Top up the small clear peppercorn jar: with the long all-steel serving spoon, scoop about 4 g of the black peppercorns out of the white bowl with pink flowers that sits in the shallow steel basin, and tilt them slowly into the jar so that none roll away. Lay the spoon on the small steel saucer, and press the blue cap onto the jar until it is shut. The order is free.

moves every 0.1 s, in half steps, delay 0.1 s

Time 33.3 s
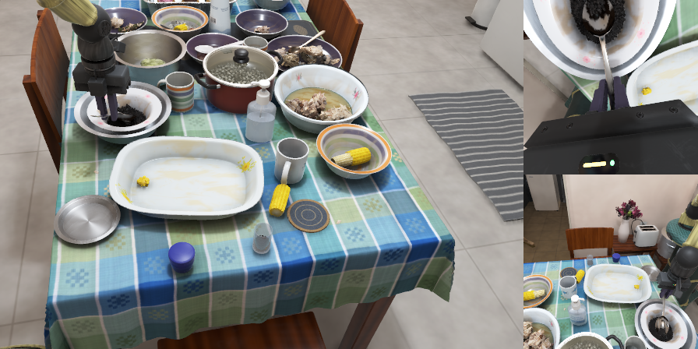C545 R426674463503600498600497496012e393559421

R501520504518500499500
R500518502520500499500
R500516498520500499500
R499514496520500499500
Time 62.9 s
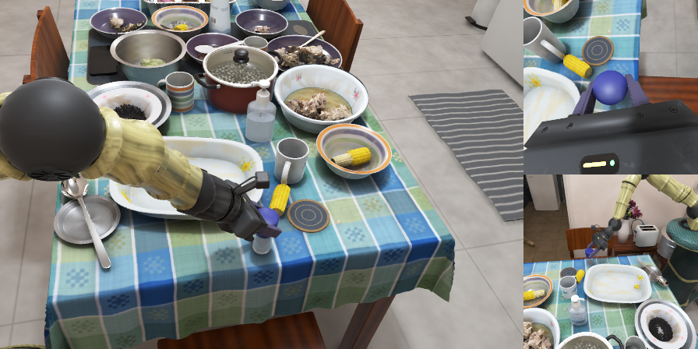C545 R519681395562571533549498413050e454577338

R500492498508500501500
R498494498512500500500
R499496494514500500500
R499496496516500500500
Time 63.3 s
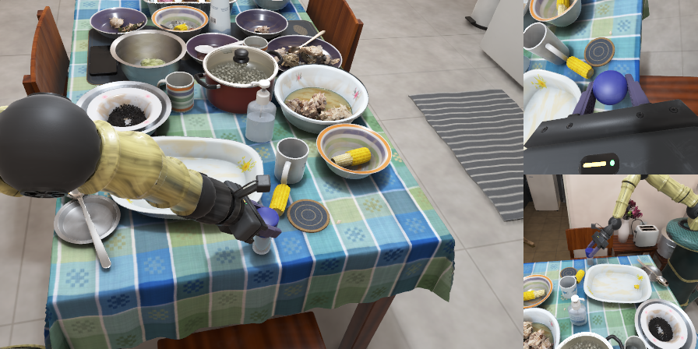C545 R519680395561569538548505413050e454578333

R499498496512500500500
R500498498508500501500
R500498500
hold
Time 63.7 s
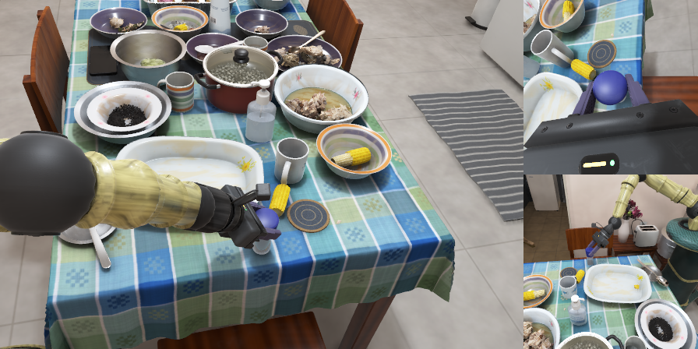C545 R519679394561567543548512413050e454583325

hold
hold
hold
R498500500
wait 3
R500500500
R500502500
R500506500
R500506500
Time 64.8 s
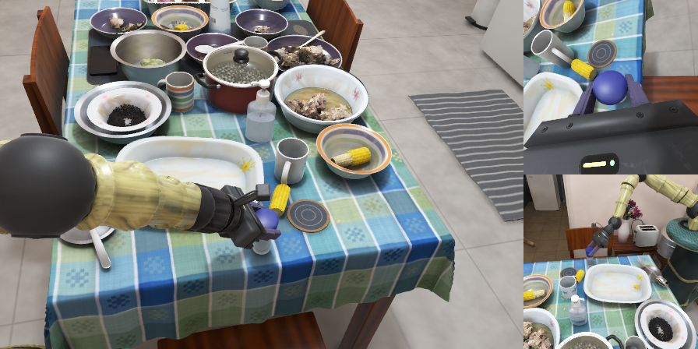C545 R519680394561566543548512413050e454583324

R500504502
hold
R500500502
R498500502
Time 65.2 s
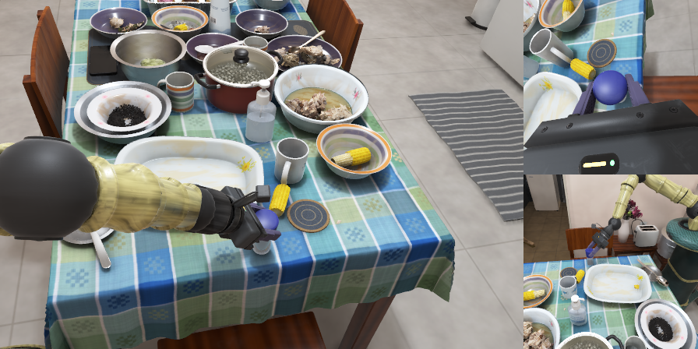C545 R519681394561566543548512413050e454584324

R498500502
R498500502
R500500502
hold
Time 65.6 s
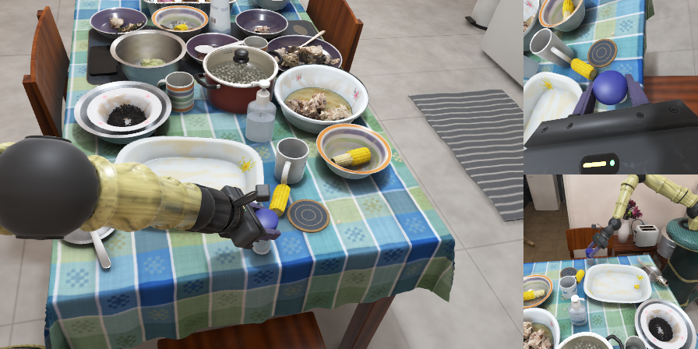C545 R519681395561566543548512413050e455584325

hold
R500500500498500500500e500492512
R500500500496500501500
R500500502496500499500
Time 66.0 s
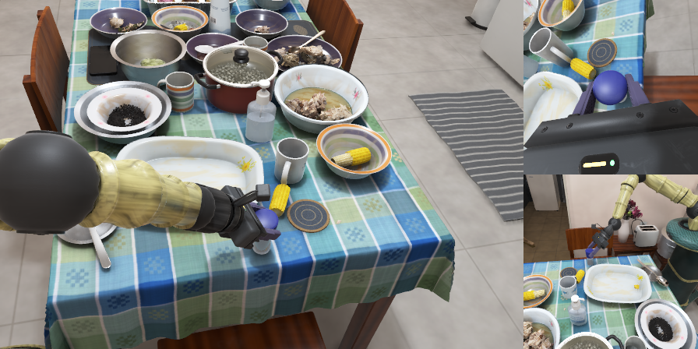C545 R519681395561567543548511413050e455584326

R500500502496500499500
R500500502494500499500
R500500502494500501500
R498500500496500501500
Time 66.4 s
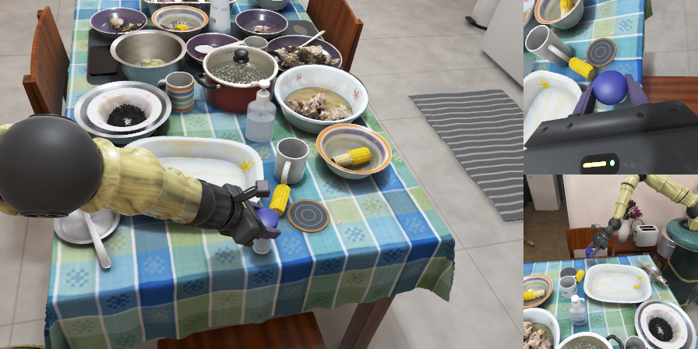C545 R519681395561568540549507413050e455582329

R498502500496500499500
R500502500494500499500
R500502502494500501500
hold
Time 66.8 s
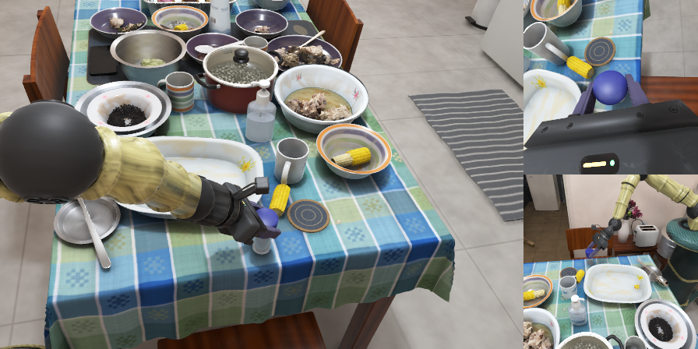C545 R519681395562569537549504413050e454580333

R498502500496500501500
R498502500494500501500
R498502502494500501500
R500502502496500501500
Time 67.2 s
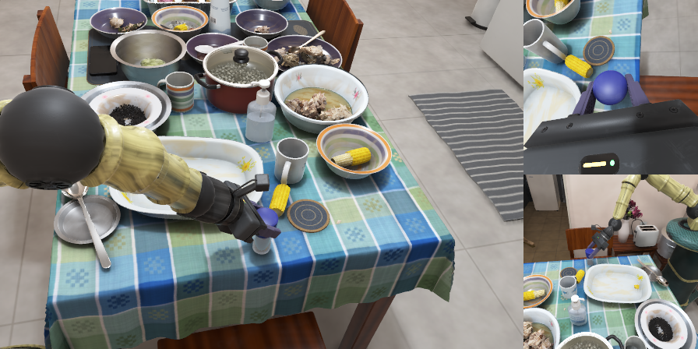C545 R519681395562571535548501412050e454578336

R500504502496500501500
R500504502496500501500
R498506502496500501500
hold
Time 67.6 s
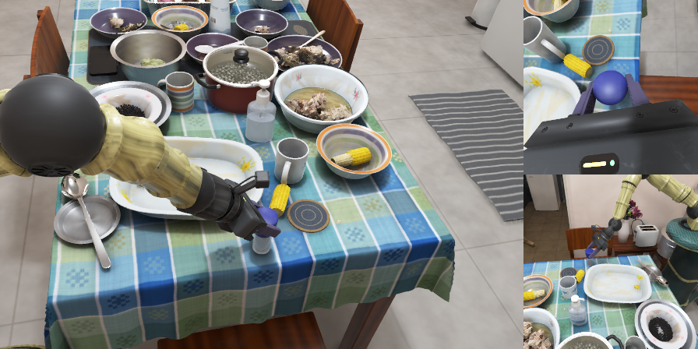C545 R519681396562572533548498412050e454577339

R500508500
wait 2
R500504500500500500500
R500502500
R500496500502504502500
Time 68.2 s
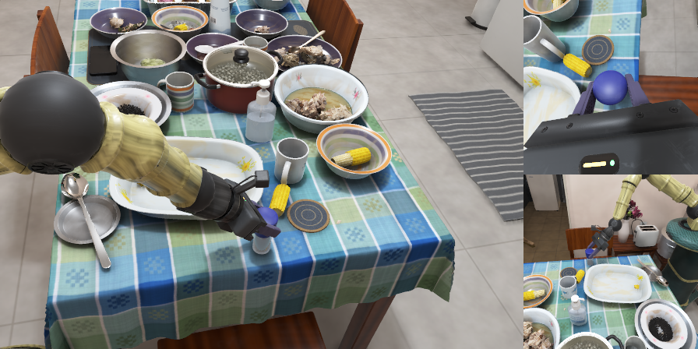C545 R519681395562572532548498412050e454576340

R500492498504508501500
R501492496510512500500
R501494494514516502500
R501496492514516502500
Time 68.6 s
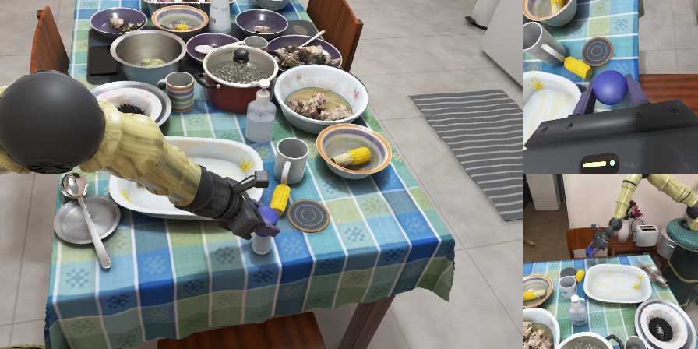C545 R519680395563571532543502410050e454576338

R501498492512516502500
R501498494510514502500
R499498496508508501500
hold
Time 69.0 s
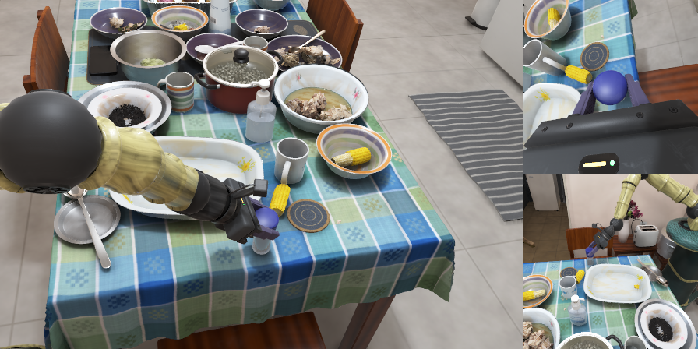C545 R519679394566569531532511406050e454578334

hold
hold
R500502502
R500502502500502500500
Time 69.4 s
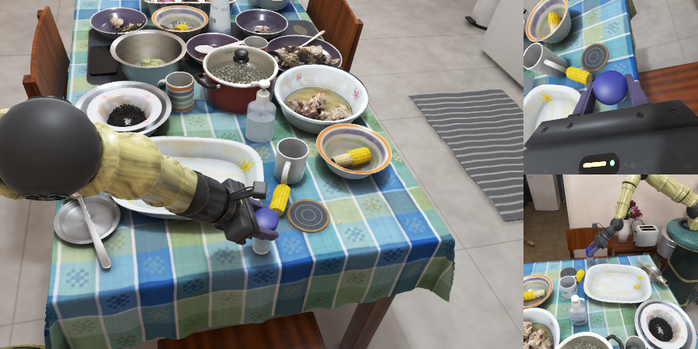C545 R519679393566568531531513406050e454579333

R500504500
R500506500
R502504502
hold
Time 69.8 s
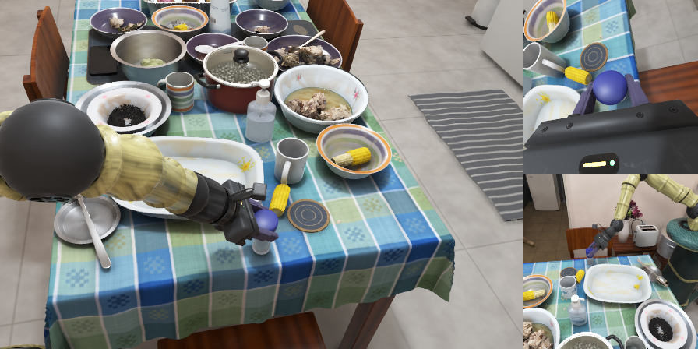C545 R519680394566568531530513406050e455580333

R498500502
R498500502
hold
R500502502
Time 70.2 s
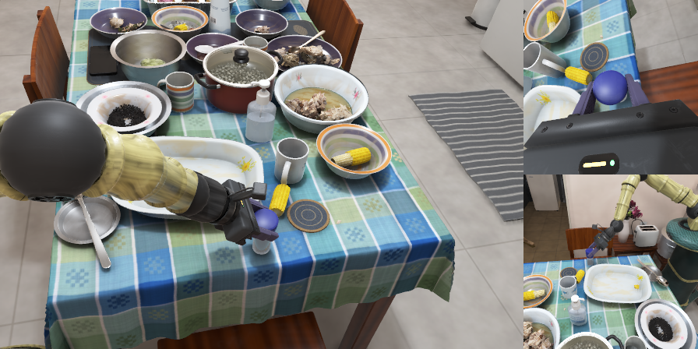C545 R519681394566568531531513406050e455580334

hold
hold
hold
R500500500498500500500
R500500500496500501500
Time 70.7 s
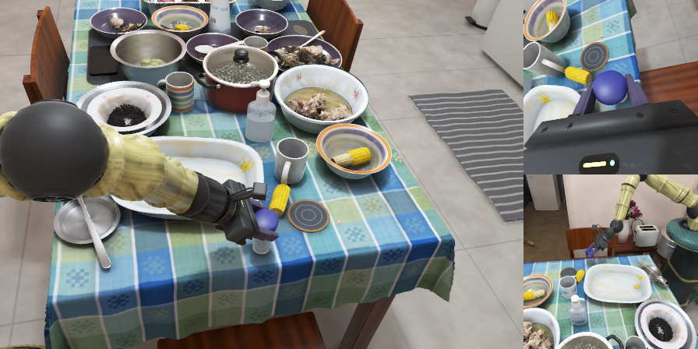C545 R519681394566568531530513406050e455581334

R500498502494500499500
R498498502494500499500
R498500502494500499500
R500500500494500499500
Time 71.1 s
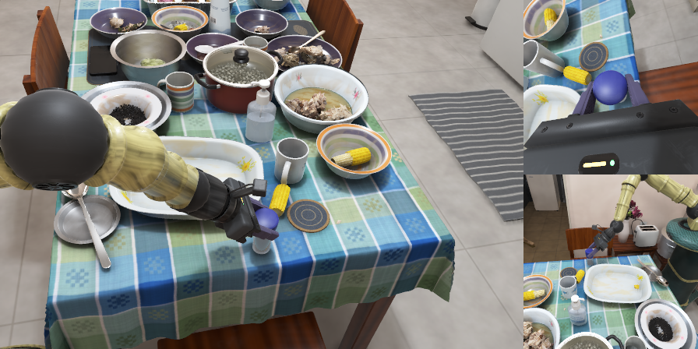C545 R519681395567569528531509405050e455579337

R500500500
R498500500496500501500
R498500500494500499500
R500500502494500499500
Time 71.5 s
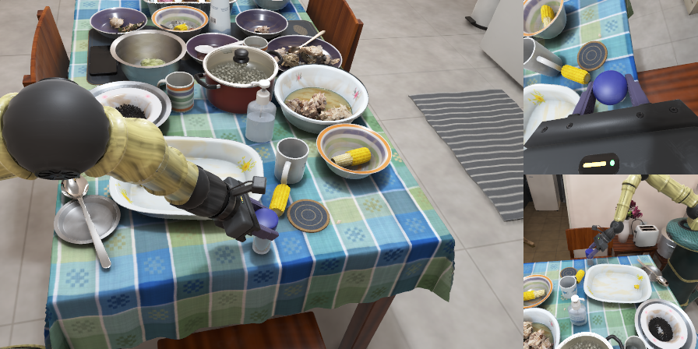C545 R519681395567570526531506405050e455578340

R500500502494500501500
R500500500496500501500
R500500502496500499500
R500500502494500499500
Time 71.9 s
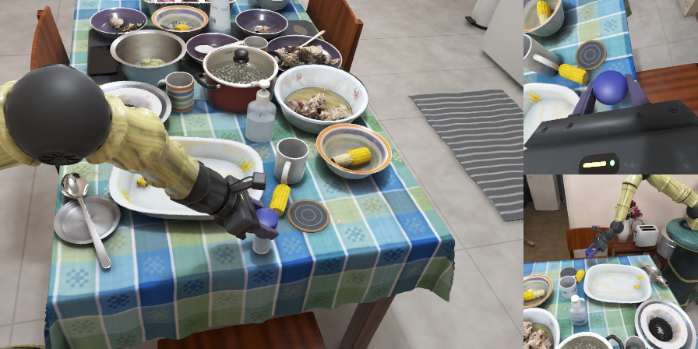C545 R520681395567571523531502405050e454577343

R500500500e497492521
R498502500496500501500e497494517
Re499498508
hold
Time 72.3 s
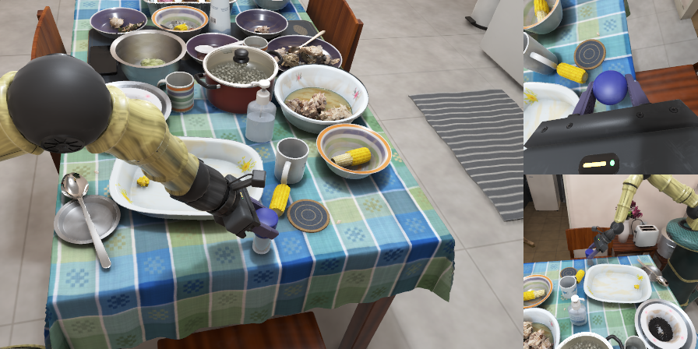C545 R519681395567571520531498405050e454576347

hold
R500500498
hold
R500500500
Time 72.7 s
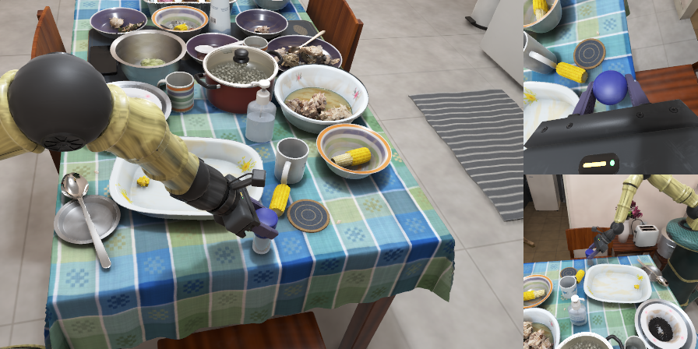C545 R519682395567571520531498405050e454576347

hold
R500506500
R500510498
R502512498
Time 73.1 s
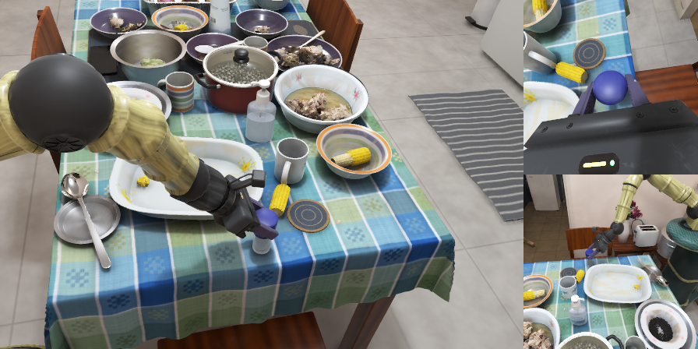C545 R519682395567571520531498405050e454576347

R500514498
R500514498
R500514498
R500516498
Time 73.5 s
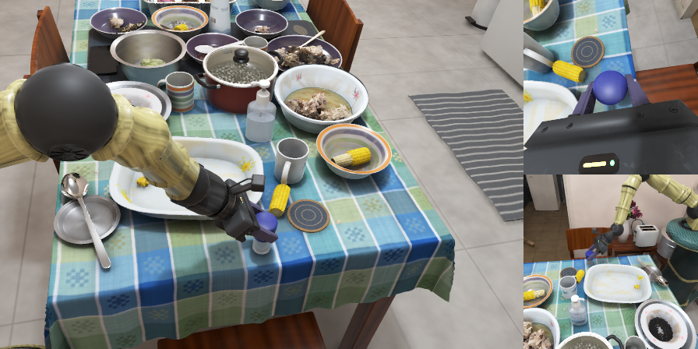C545 R520684395567571520531498405050e455578346

hold
hold
R500516498
hold
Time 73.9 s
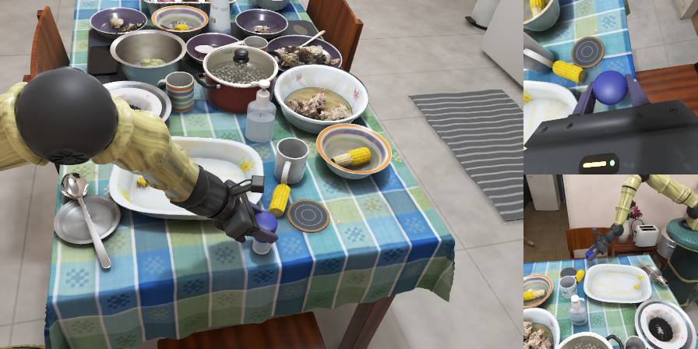C545 R520684395568571521531498405050e455579346

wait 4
R498514500
R500510500
R500500500
R504490501496500503500
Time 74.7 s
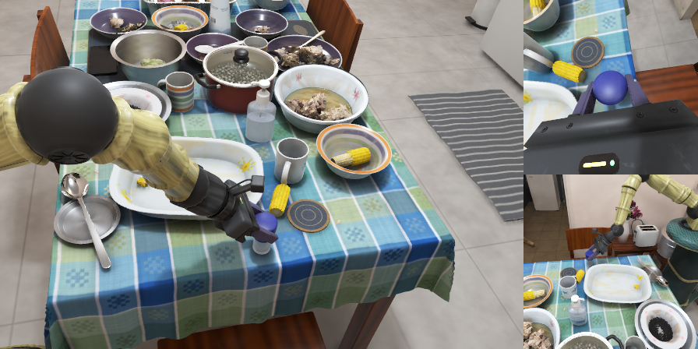C545 R520684395568571520531498405050e455579346

R519476505496498503500
R538468510500496500500
R559476517500494500500
R576486521500492500500
